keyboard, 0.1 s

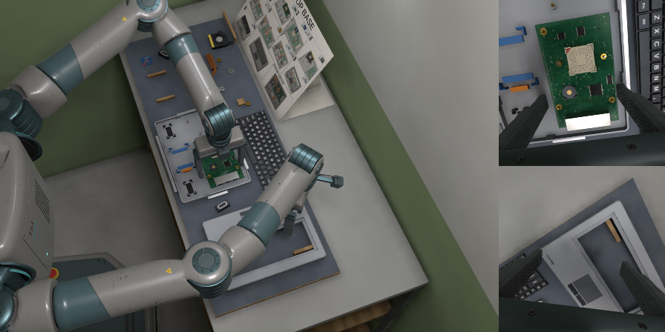R 143 1539 703, 0 100 0, -35 0 -94, 128. L -65 1636 880, 0 100 0, 94 0 34, 113. Base. Camera 2510, 1 88 48, 100 -1 0

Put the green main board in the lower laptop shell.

L> z6
